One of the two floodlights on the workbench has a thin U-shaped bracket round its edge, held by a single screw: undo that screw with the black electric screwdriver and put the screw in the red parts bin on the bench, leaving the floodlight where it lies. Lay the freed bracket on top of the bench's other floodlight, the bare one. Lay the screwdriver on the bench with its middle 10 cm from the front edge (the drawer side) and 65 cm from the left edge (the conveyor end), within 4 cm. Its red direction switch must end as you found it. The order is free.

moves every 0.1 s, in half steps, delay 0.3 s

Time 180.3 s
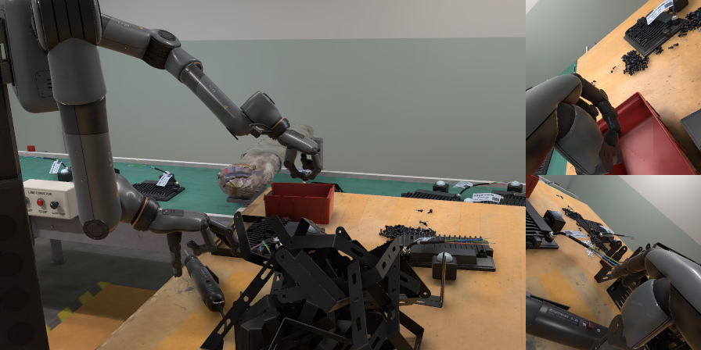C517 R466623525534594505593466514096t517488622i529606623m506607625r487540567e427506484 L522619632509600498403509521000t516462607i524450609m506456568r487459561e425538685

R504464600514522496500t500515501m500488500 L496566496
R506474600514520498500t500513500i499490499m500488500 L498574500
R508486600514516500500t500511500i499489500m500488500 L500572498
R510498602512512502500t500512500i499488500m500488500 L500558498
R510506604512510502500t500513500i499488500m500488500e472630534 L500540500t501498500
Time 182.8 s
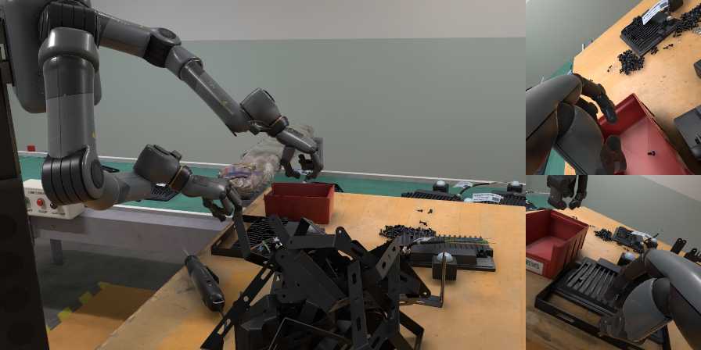C517 R472630602533592522592474470020t517529624i525565625m506565625r487540567e411576513 L520618630505600499402505521006t517470607i525438609m506456575r487460567e426536685

R492542490m500499500 L462448542498492482500e454494582
R492542492t500501500i500499500m500498500 L452436552496490476500e438498592
R496532496i500499500 L450434554496490476500
R500526498 L450434552496492478500
R500522498 L452434550496492478500
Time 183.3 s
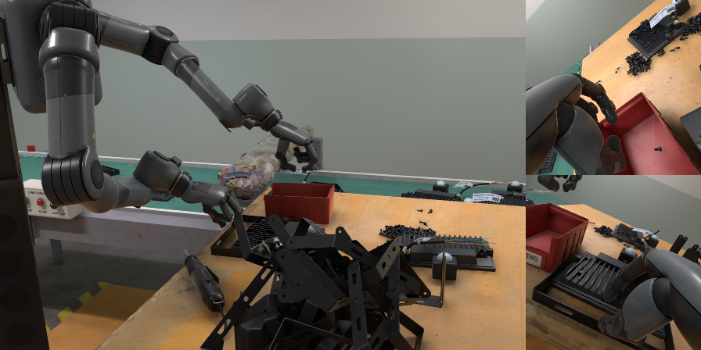C517 R472635600533592522592474470018t517529624i525564625m506564625r487540567e411576513 L516612635511599499402511518006t517469607i525438609m506456575r487460567e421535694

R500516498 L454436552498490476500
R500514498t500501500i500497500m500497500 L454436554498490476500e426492552
Rt499502501i500495500m500495500 L456438554496490478500
Ri499495500m500495500 L456438552496490478500
Rt499501501i499494500m500494500 L456438550498490478500
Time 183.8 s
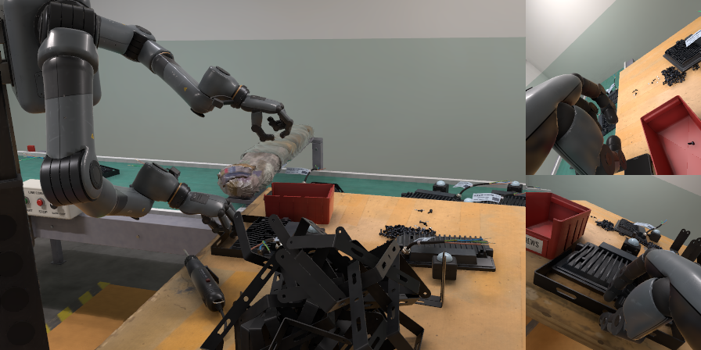C517 R471640600533592522592474470013t518533623i525563625m506563625r487540567e410577514 L503593649534594498406534509006t517470607i525438609m506456575r487460567e402536713

Rt499502501i499494500m500494500 L458442548498492480500
Rt499503501i499494500m500494500 L474464530498496488500
Rt499501500
Rt500508496i500494497m500495497r500500498
R504512498t501519491i499489495m500491494r500500497 L506502500500500500500
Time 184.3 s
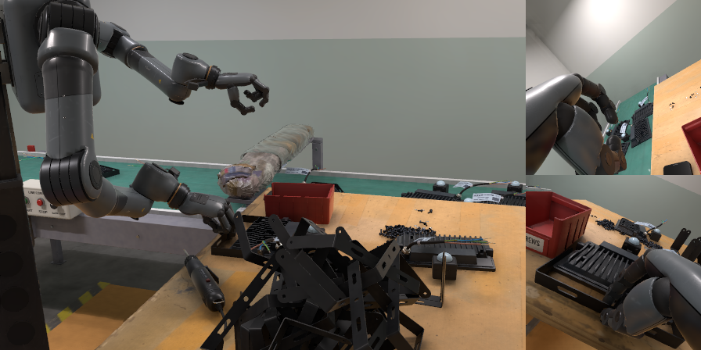C517 R471640600533592522592474470001t518538623i524556625m506555625r487540567e410577514 L491576663552585500415552500006t517470607i525438609m506456575r487460567e381533723

Rt503528486i499486492m500488492
Rt503526487i499486493m500489494r500500497
R498506498t503525488r500500497
R500500498r500500497
R500494498t503524489i499485494r500500497
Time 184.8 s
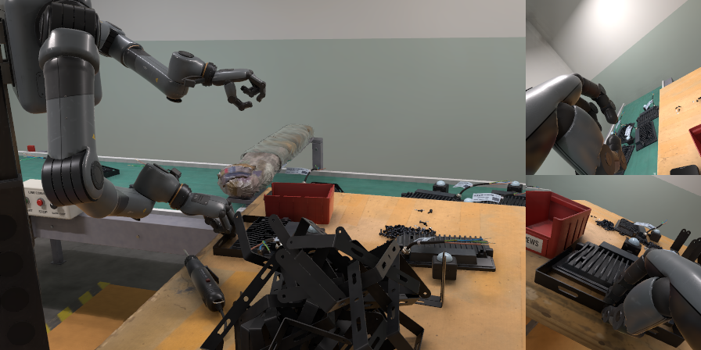C517 R472640600533592522592474470000t518541622i524553624m506552623r487540565e411577514 L490574664554584500416554500006t517470607i525438609m506456575r487460567e379532724

R502488496e506496494
R504480498t502518492i499488495m500491496r500500497e508494492
R506470498t502516493i499489495m500492496
R508462496r500501498
R510460496t502519492i499488495m500491496
